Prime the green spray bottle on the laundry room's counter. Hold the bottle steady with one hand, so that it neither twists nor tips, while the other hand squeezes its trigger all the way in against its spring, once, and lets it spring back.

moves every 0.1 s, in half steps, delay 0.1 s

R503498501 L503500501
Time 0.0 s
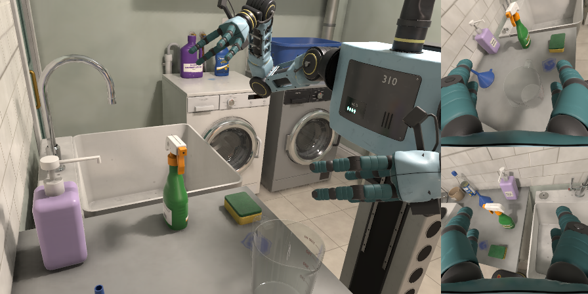C525 R495536472438550440444525579112t519434631i519566631m481566631r481434631e546570548 L547564358426544551567541562112t519566631i519434631m481434631r481566631e639595342

Lt500493503i500504502m500504502r500496502
Lt500467509i500512505m500512505r500488505
Lt500439507i500540509m500540509r500460509
Lt500420492i500547508m500547508r500453508
Lt500425476i500544504m500544504r500456504
R503500501 Lt500454478i500528500m500528500r500472500
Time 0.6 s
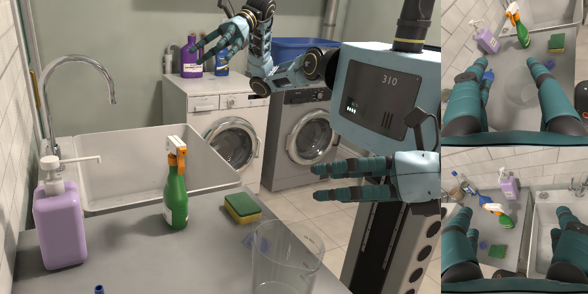C525 R495536472438550440444525579112t519434631i519566631m481566631r481434631e546570548 L547564358426544551567541562033t519512640i519462640m481462640r481538640e639595342

Lt500484490i500506500m500508500r500492500
Lt499489492i500508500
Lt496498497i500519494m500503495r500497495
Lt488509501i500519483m500507482r500493482
Lt486515502i500516471m500504469r500496469
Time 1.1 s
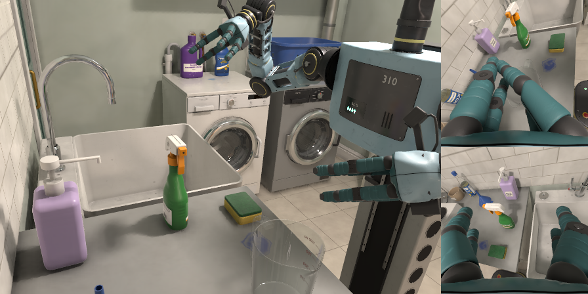C525 R495536472438550440444525579112t519434631i519566631m481566631r481434631e546570548 L547564358426544552567541562000t518482629i519470641m481485640r481515640e639595342

Lt487517502i500510470m500499471r500501471
Lt493511501i500506476m500495480r500505480
Lt496507500i500503486
Lt498502500i500499494m500497497r500503497
Rt500501500i500499500m500499500r500501500 Li500499497m500499497r500501497
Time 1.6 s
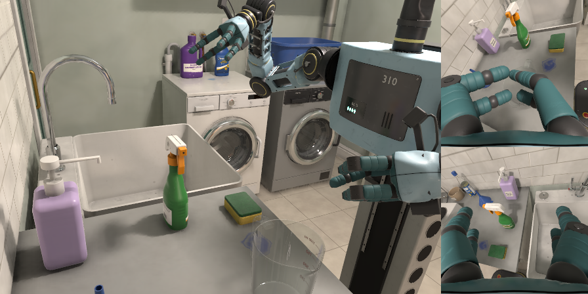C525 R495536472438550440444525579112t519434631i519566631m481566631r481434631e546570548 L547564358426544552567541562000t502500632i519487610m481488609r481512609e639595342

R498502496501496502500t500512500i500488500m500488500r500512500 L496500502t499499500i500499498m500500497r500500497
R494508492501492502500 L486502507501500497500
R483522482500482504500t500511500i500489500m500489500r500511500 L465504514504500494500i500501499
R471536472502470508500t500509499i500490499m500490499r500510499 L443508525507498490500t500499500i500501499
R461546463502462510500t500507500i500489501m500489501r500511501 L429512531510498489500
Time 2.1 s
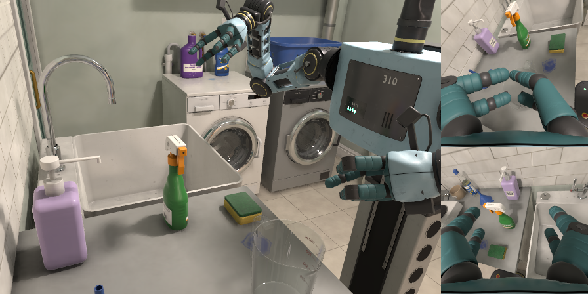C525 R494538471440550437440524576093t519446631i519555632m481555632r481445632e546571548 L544565359427545552568539562000t501500632i519487606m481488606r481512606e637594340

R457552460502456510500t500504500i500496500m500496500r500503500 L421514535509498487500
R459554460502456510500t500508500i500489500m500489500r500511500 L418514536509498487500
R461554459503456512500t500499500i500501499m500501499r500499499 L419514538509498487500e422490490
R462556461503456512500t500499500 L419514538510498489500
R462558461503456512500 L419516540512498488500
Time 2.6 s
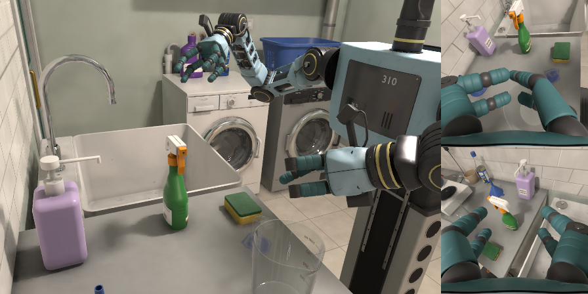C525 R485549462458548423418518555072t519455631i519543632m481543632r481456632e546574546 L527568366432548555571528564000t501499632i519487605m481488606r481512606e624590335

R464560462503456512500 L420518542511498486500
R467562462503456512500 L421518544509498487500
R470564463501454511500 L421518544509498487500
R472566464502454510500 L424520545510498489500
R477568465503456512500 L425522548510498489500
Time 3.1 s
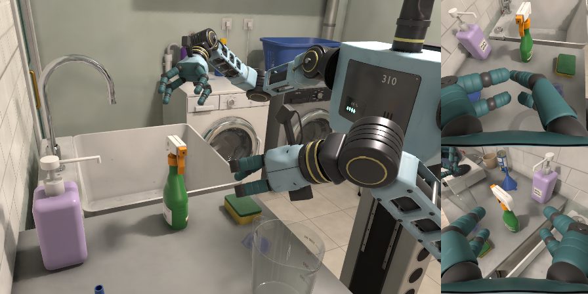C525 R478562454482548414404510526079t519452631i519548631m481548631r481452631e540574542 L510572374436551558573515567000t501499632i519487605m481488606r481512606e607589337

R482570466503456512500 L429524551509498487500e429498538
R488566470502460510500 L438524551509498487500
R493558477502464510500 L452524549508498489500
R498546481502472508500 L468520539507498492500
R501530488503482505500 L480514529
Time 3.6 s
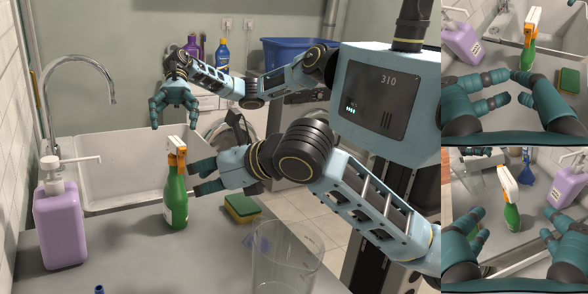C525 R474576447506549413400502495079t519452631i519548631m481548631r481452631e532578531 L495577385441553561574503568000t501499632i519487605m481488606r481512606e593588344

R504516494502490504500 L492508517
hold
R504502498 L502500504
L503498501500500500500
L502498499
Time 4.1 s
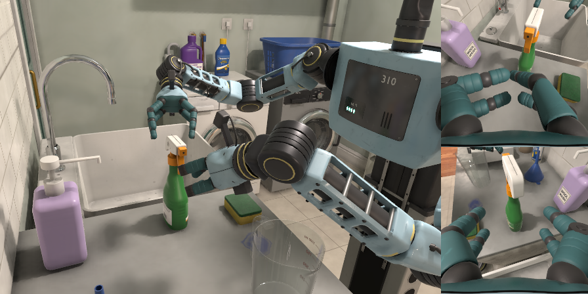C525 R474581446512550414401500486079t519452631i519548631m481548631r481452631e530579528 L493580389442553562573501568000t501499632i519487605m481488606r481512606e591588346

hold
hold
hold
R504496500
R506496499 L506498499
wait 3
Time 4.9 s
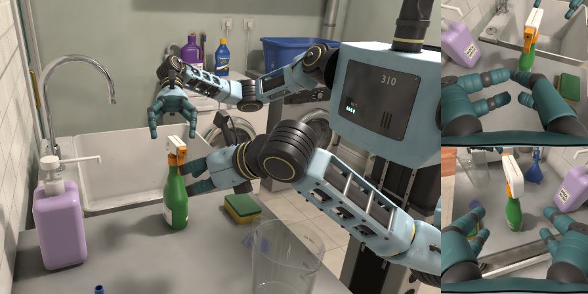C525 R474580446512550414401500486079t519452631i519548631m481548631r481452631e530579528 L493580389442553562573500568000t501499632i519487605m481488606r481512606e591588346

R503500496t500501500i500498500m500498500r500502500
R502504486500496500500t500511500i500487500m500487500r500513500 L501502502
R501510469500492500500 L499504507
R501518446500486500500t500511500i500488500m500488500r500512500 L495510513
R502526428500482500500t500502500i500495500m500495500r500505500 L495514518502498499500
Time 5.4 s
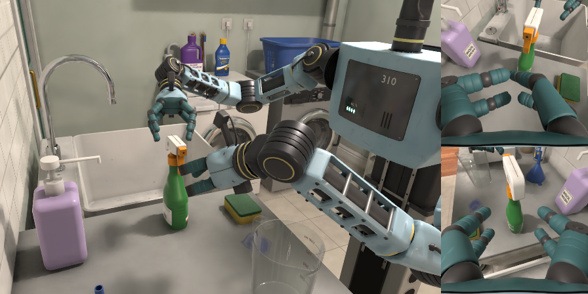C525 R474582443515550414401500483060t519462631i519538631m481538631r481462631e529580527 L493580389442553562573500568000t501499632i519487605m481488606r481512606e591588346

R507530417500482500500t500512498i500481497m500482497r500518497 L494516520
R515532414500486500500t500503500i500495500m500495500r500505500 L494516520
R519528423501492502500t500515497i500480495m500479495r500521495 L494514520
R520524435t500499501i500505501m500505501r500495501 L495512518
R517516452 L498510514500498500500
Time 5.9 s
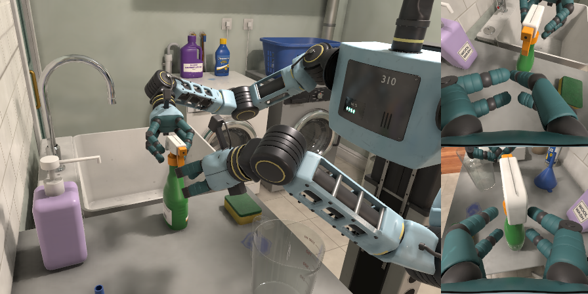C525 R476588426524550417404500473033t519473630i519522629m481522629r481478629e524582514 L491583394442553562573500569000t501499632i519487605m481488606r481512606e590590348

R513512467t500494501 L500506509
R508506483i500506501
L501500502
hold
hold
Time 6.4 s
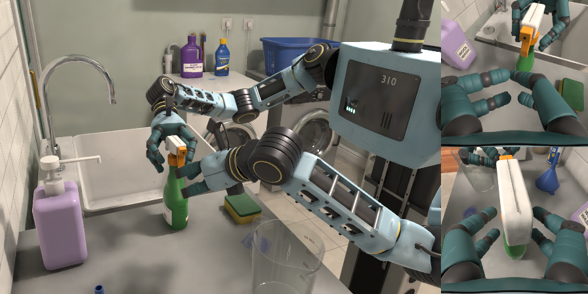C525 R477590421524550417404500473046t519469631i519531631m481531631r481469631e524583511 L490585395441553561572499569000t501499632i519487605m481488606r481512606e590590349

hold
Rt500505500i500495500m500495500r500505500 L502502504
L499504507
Rt500505500i500495500 L497508512500502500500
Rt500505500i500495500m500495500r500505500 L494510516
Rt500505500i500495500m500495500r500505500 L493512519498504501500
Rt500505500i500495500m500495500r500505500 L493512519
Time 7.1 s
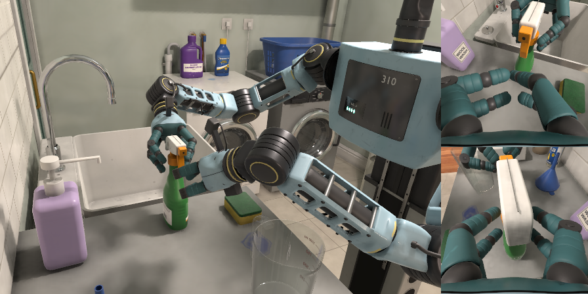C525 R477590421523550417404500473036t519474631i519526631m481526631r481474631e524583511 L489586397442553562573499569000t501499632i519487605m481488606r481512606e589590350

Rt500505500i500495500m500495500r500505500 L495512518
Rt500499500i500495500m500495500r500505500 L494510516501502502500
Ri500499500m500495500r500505500 L497508512e493506514
Rm500495500r500505500 L497506508
Rm500495500r500505500 L500502504500500500500
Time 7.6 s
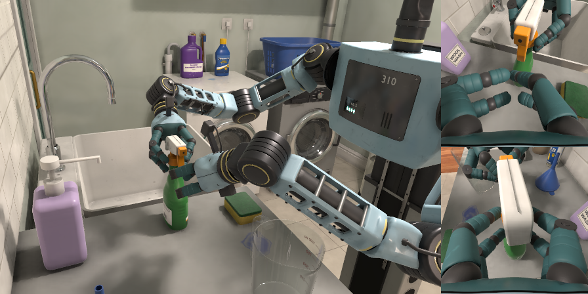C525 R477590421523550417404500473029t519477631i519521631m481519631r481481631e524583511 L487589401443553563574500567000t501499632i519487605m481488606r481512606e588591352

Rm500495500r500499500
Rt500505499i500492498m500494498r500507498
Rt500515495i500477491m500479490r500523490
Rt500524490i500464481m500466480r500536480
Rt500524490i500464480m500466479r500536479
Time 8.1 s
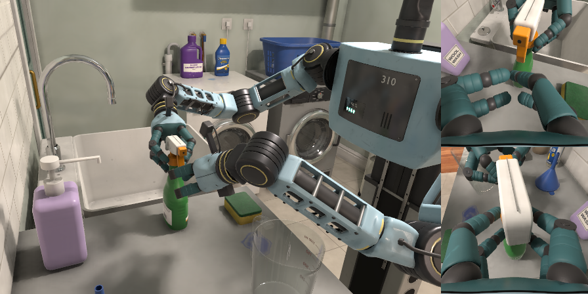C525 R477590421523550417404500473026t519478631i519520631m481515631r481483631e524583511 L487589401443553563574500567000t501499632i519487605m481488606r481512606e587591353

Rt500517493i500472486m500474486r500528486 L500500504
R504500498r500527486 L494500511
L491500518
R502502499 L490500522
R504502498 L490500522
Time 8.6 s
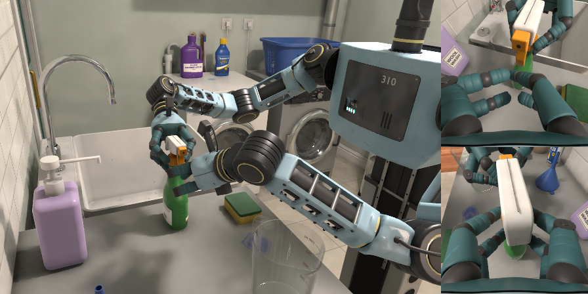C525 R477590421523550417404500473024t519479630i519519631m481514630r481484631e524583511 L486589403443553563574500567000t501499632i519487605m481488606r481512606e586591354

Rt500519493i500470485m500473485r500529485 L490500522
R505502496t500521491i500467481m500470482r500532481 L492498521
R504502494t500523490i500463479m500467479r500535479 L494500520
R506502493t500524489i500462477m500465478r500537477 L494498520
R507502492 L493498519t500502501
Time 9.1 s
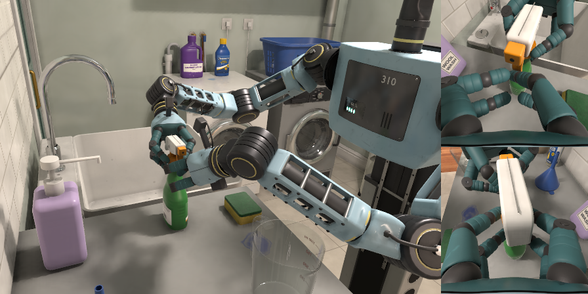C525 R477590421523550417404500473023t519479630i519519631m481513630r481484630e524583511 L483590407443553563574500567000t501497631i519487605m481488606r481512606e584590356

L495498518
L496498515t500503502
L497498512t500504502
Lt500506502
hold
